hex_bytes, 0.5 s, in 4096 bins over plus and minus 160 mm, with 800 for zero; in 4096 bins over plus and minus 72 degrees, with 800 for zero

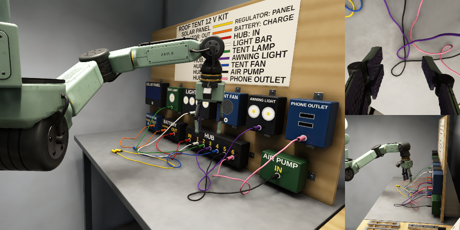R 124 146 669, 5 99 15, 96 0 -29, 54. Base. Camera 350, 1 16 99, 100 -5 0

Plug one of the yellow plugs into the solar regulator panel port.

7A33D19F18817F34528D6800800800
